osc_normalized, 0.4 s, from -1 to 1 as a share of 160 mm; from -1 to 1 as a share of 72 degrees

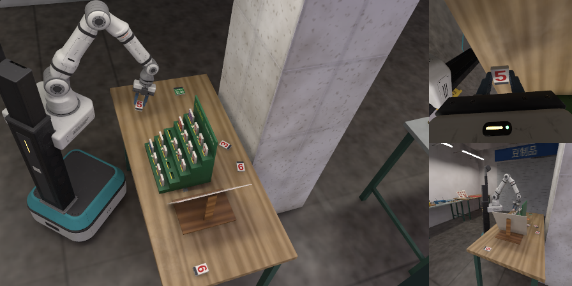R 291 -302 108, -30 12 -94, 48 -84 -26, 37. Base. Camera -921 -1145 1572, 61 20 -77, 43 -90 11

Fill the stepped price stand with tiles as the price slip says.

[0.000, 0.000, 0.000, 0.001, -0.001, -0.008, 1.00, 0.016, 0.006, -0.074]
